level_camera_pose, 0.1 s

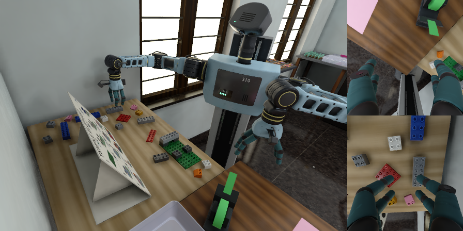R -274 539 974, 1 100 -1, -56 1 83, 44, tips 18 -30 131, 19 30 131, -19 30 131, -19 -30 131. L 317 433 493, 0 100 0, -97 0 25, 112, tips 19 66 131, 19 -66 131, -19 -66 131, -19 66 131. Base. Camera 624, 4 53 85, 100 -8 0
R431635494501600499444501583044t500500500i500500500m500500500r500500500 L579608373500600500403500525112t500500500i500500500m500500500r500500500 B500500500

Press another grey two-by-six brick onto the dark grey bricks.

R424640500501600500444500583045
